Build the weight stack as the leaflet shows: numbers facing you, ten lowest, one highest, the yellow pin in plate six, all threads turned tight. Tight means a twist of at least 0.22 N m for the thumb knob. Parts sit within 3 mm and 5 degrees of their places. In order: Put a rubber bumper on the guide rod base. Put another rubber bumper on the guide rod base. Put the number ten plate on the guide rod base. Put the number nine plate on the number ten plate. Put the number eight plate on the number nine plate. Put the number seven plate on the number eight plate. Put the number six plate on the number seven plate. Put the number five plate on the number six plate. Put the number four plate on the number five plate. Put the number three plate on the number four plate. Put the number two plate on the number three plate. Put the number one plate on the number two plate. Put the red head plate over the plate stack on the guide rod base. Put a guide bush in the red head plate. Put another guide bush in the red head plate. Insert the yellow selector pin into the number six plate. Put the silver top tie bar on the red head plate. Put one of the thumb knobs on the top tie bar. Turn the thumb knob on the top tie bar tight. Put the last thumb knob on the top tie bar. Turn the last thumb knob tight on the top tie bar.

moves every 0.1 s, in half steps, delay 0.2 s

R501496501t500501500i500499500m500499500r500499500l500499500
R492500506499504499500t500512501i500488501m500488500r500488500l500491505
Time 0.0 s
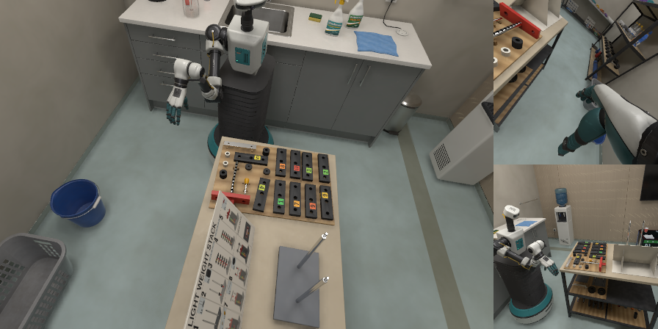C553 R435727490500600500471500404096t515488623i521606624m504606625r487607622l472604602e469740551

R472504512497510500500t500511501i500486501l500492504
R445510522494520497500t500514501i500487501m500488500r500489500
R423514528491528497500t500513500i500488500m500488500r500488500l501489503
R406518534490534496500t500512500i500489500m500488500r500488500l500488502
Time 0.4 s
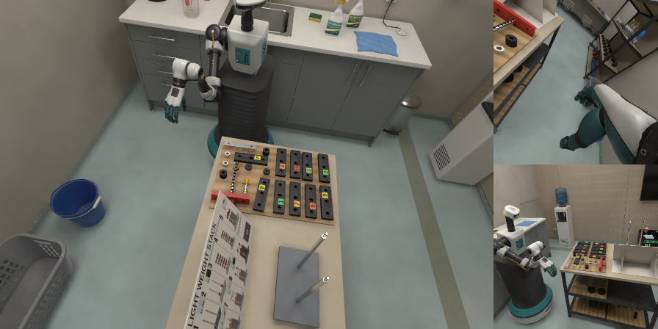C553 R431728491501600499467499406081t515499624i521593625m504595625r488596622l472596607e466741552

R399520538490538496500t500501500i500501500m500499500r500494500l500495501
R396520541490540496500t500510500i500497500m500497500r500495500l500497499
R399518541489538497500t500504500m500496500
R399520541489538497500t500510499i500493499m500495499
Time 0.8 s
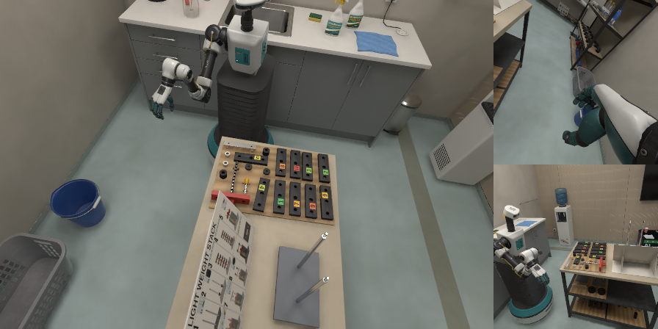C553 R411732498503600492444495417062t515509625i521585626m504586625r488584622l473584610e450748560

R397520542489538497500t500499500i500498500m500496500
R396520544489538497500
R397518545490538496500i500501500
R399520544490538496500
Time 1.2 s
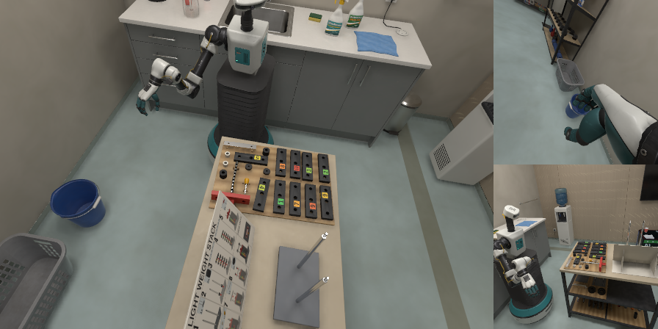C553 R389737506502599483424491435050t515516624i521580625m504581625r488581622l473583609e431752576

R399518544487538496500
R400518545487538496500
R399518549487536496500
R402518549487536496500
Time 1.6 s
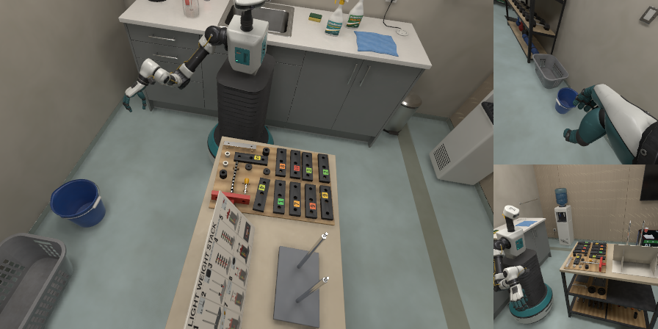C553 R368741515500597475409489459052t515513625i521580625m504580625r488581622l473583609e414749594

R400518551487536496500
R402518552487538496500
R403518554486536497500
R403518556484536496500
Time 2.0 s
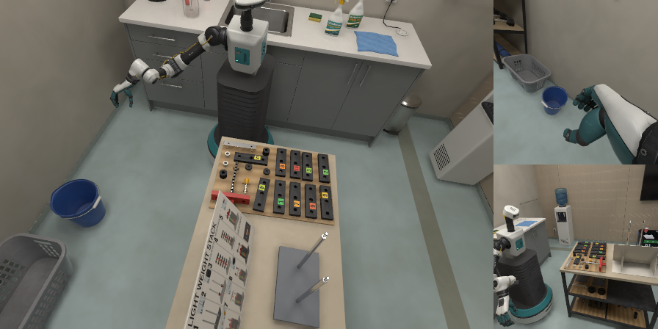C553 R347746525496594468402490484052t515513625i521580625m504580625r488581622l473583609e403741609

R403516559484536496500
R405516561484534496500
R410516561483534497500
R417516559483532497500
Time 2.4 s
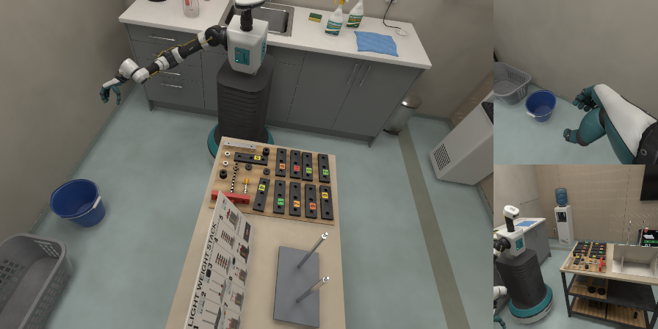C553 R326750536490591459401494510052t515513625i521580625m504580625r488581622l473583609e397733619

R433512552486526497500
R450508540489520497500
R465504530492514500500
R482500519494508500500
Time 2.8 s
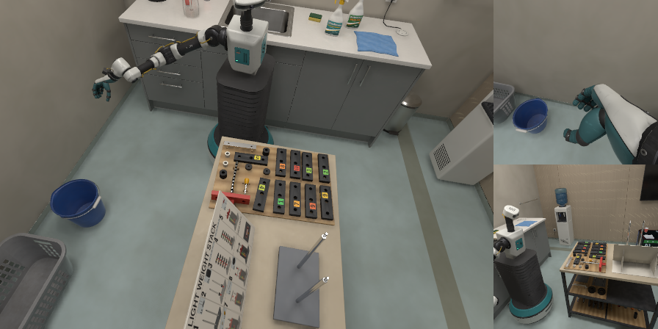C553 R309754546484586452405499530052t515513625i521580625m504580625r488581622l473583609e394728623

hold
R501496504500502500500
hold
hold
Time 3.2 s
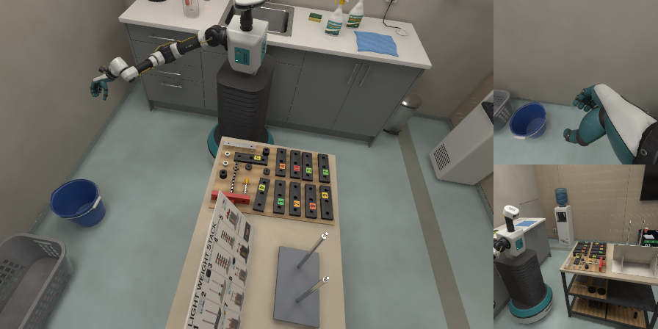C553 R305755549481585450406500535052t515513625i521580625m504580625r488581622l473583609e394727624

hold
hold
R504494501
R506492503
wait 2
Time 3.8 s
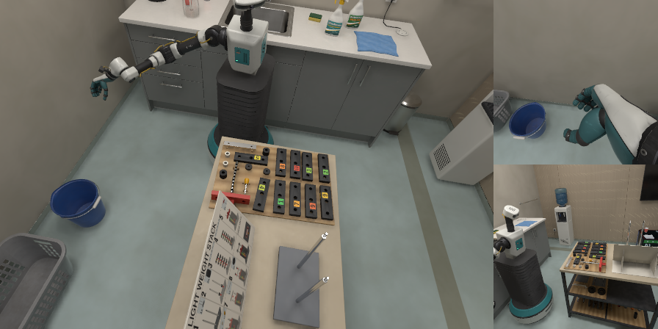C553 R306755549481585451407500536052t515513625i521580625m504580625r488581622l473583609e394727624

R504494501
hold
R503494503
Rt500499500i500502501m500501500
Rt500493501i501508502m500505501r500492498l500497500
Rt500484500i501514501m501514501r500476487l502481497
Rt500479499i502520499m502521500r502461464l506460481
